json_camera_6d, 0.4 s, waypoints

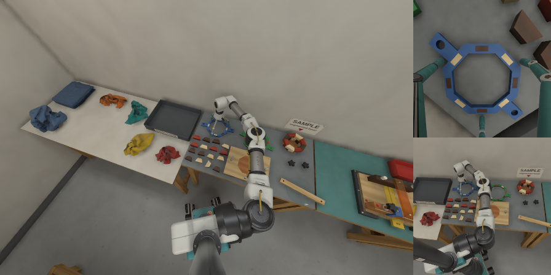R 96 -91 1236, 0 50 87, -100 0 0, 175, tips 0 -104 195, 88 51 195, -89 51 194. Base. Camera 1044, 0 -50 -87
{"arm": {"position": [0.096, -0.091, 1.236], "rotation": [0.005, 0.867, -0.499, -1.000, 0.004, -0.003], "gripper": 0.175, "thumb": [0.000, -0.104, 0.195], "index": [0.088, 0.051, 0.195], "middle": [-0.089, 0.051, 0.194]}, "base": [0.000, 0.000, 0.000]}

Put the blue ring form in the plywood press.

{"arm": {"position": [0.095, -0.088, 1.241], "rotation": [0.005, 0.867, -0.498, -1.000, 0.003, -0.004], "gripper": 0.175, "thumb": [0.000, -0.108, 0.193], "index": [0.094, 0.054, 0.193], "middle": [-0.094, 0.054, 0.193]}, "base": [0.000, 0.000, 0.000]}
